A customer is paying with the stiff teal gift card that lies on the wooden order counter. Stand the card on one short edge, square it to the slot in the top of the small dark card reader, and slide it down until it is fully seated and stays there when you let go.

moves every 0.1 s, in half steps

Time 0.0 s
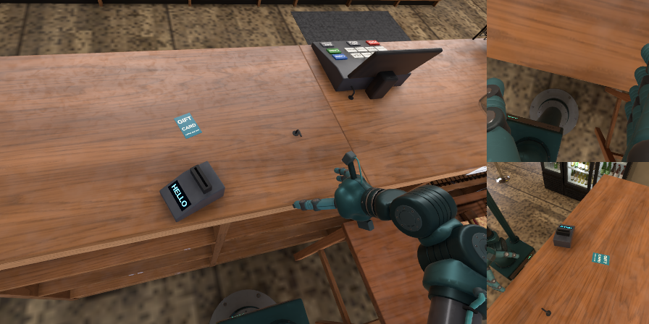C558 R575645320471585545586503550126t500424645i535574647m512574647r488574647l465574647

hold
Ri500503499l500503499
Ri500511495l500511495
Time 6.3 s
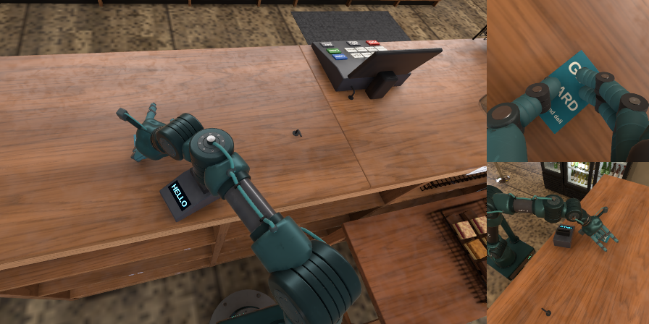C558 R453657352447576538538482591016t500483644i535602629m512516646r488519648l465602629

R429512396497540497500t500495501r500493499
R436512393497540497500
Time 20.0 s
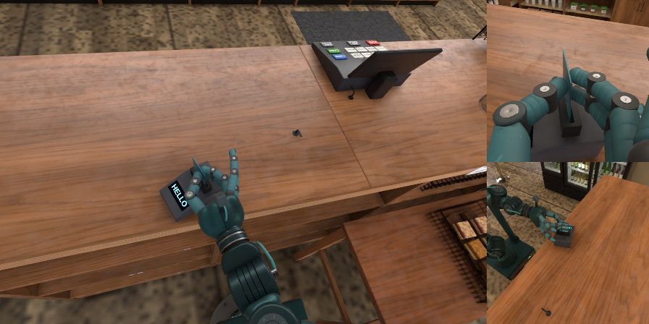C558 R498632318456516588588491546000t500490644i535578645m512508646r488508647l465578645

Rt500499500
Rt500495500i500502499m500505500r500505500l500502499
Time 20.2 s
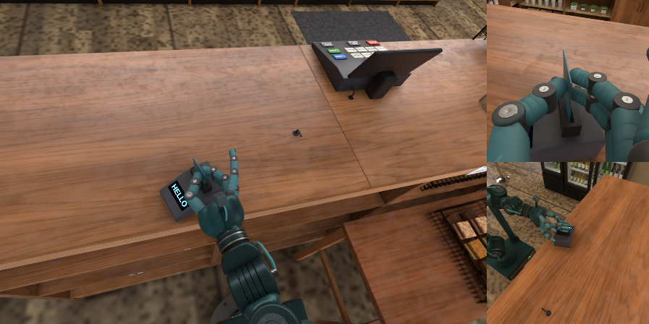C558 R498632318456516588588491546000t500490644i535578645m512509646r488508646l465578645

Rt500489500i500513493m500509500r500509500l500513493
Ri500515491r500509500l500515491
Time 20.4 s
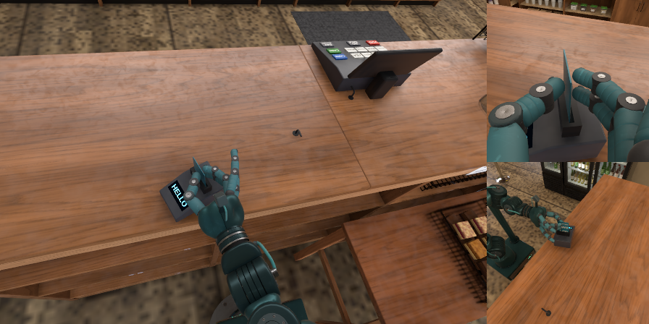C558 R498632318456516588588491546010t500485644i535585642m512514646r488514646l465585642

Rt500493500i500515491r500506500l500514492
Ri500512491l500512491
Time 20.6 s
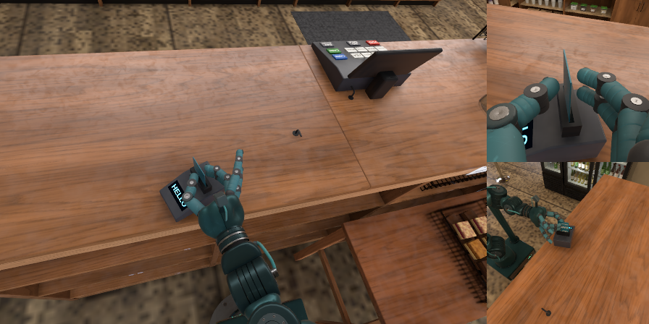C558 R498632318456516588588491546018t500481644i535594636m512517646r488517646l465594637

Ri500510492m500501501l500510492
R504498495i500505496l500507494
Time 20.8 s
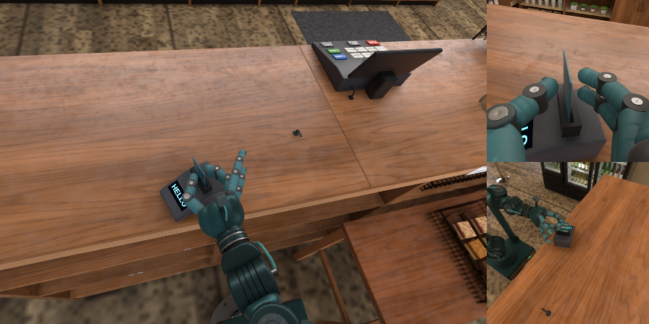C558 R498632318456516588588491546019t500480644i535597634m512518646r488518647l465599632

R512496485498500499500i500507494
R525490466496498499500i500504496l500502498
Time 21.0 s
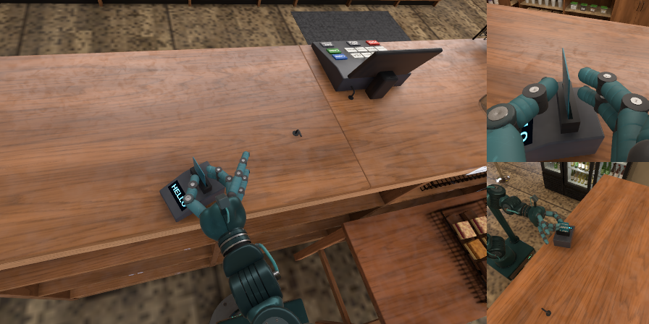C558 R499631316456516588588491546020t500480644i535602630m512518647r488518647l465601630

R535482449493496495500i500502498
R546472436487492493500l500501499
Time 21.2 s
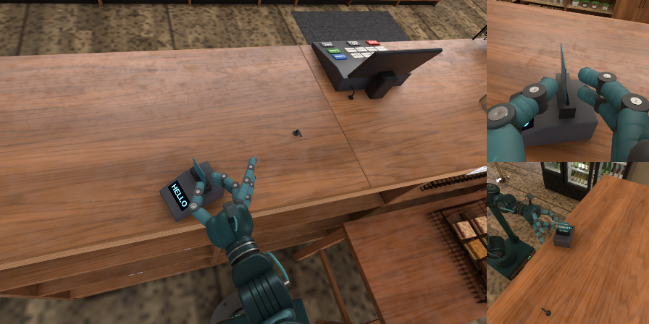C558 R503629311455519587588491547020t500480644i535602630m512518647r488518647l465602629

R550464431482488490500
R549460435479488488500
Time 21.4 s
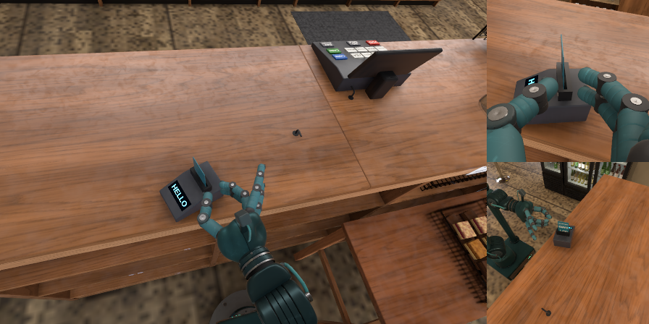C558 R508626304452526584585491552020t500480644i535602629m512518647r488518647l465602629

R538462446479488488500
R525472464482490490500
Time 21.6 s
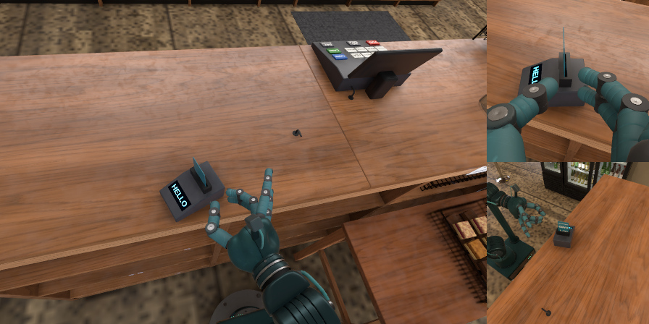C558 R512622299450533580583491555020t500480644i535602629m512518647r488518647l465602629

R515484482
hold
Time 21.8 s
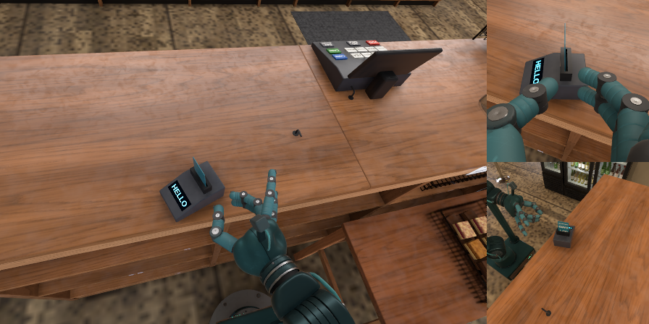C558 R513621298449536578582491557020t500480644i535602629m512518647r488518647l465602629

hold
hold
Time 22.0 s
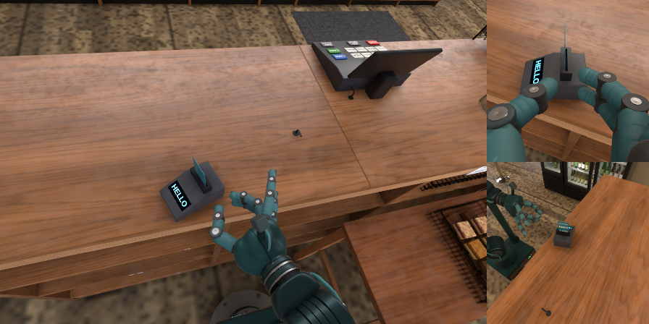C558 R513621298449536578582491557020t500480644i535602629m512518647r488518647l465602629

hold
hold
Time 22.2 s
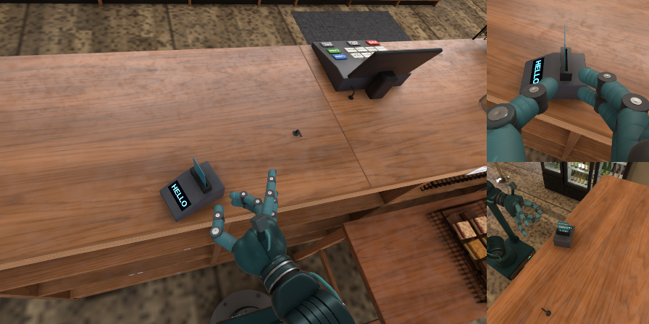C558 R513621298449536578582491557020t500480644i535602629m512518647r488518647l465602629

hold
hold
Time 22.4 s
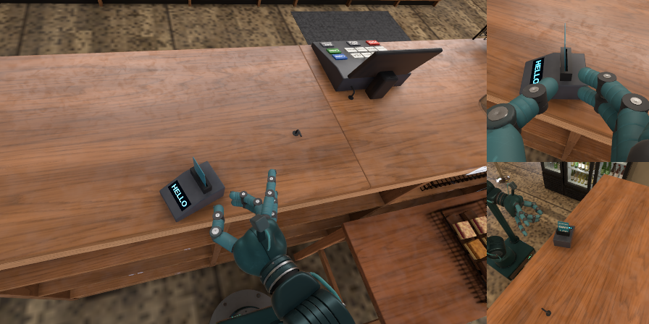C558 R513621298449536578582491557020t500480644i535602629m512518647r488518647l465602629

hold
hold
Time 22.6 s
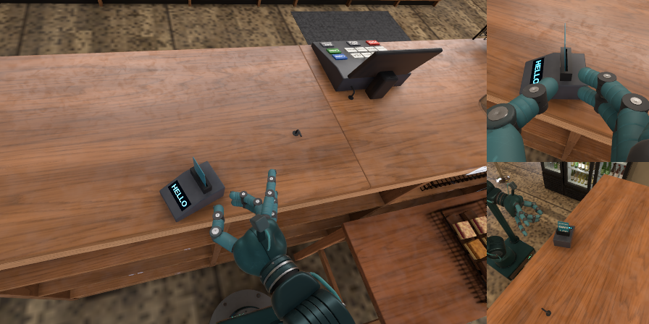C558 R513621298450536578582491557020t500480644i535602629m512518647r488518647l465602629

done
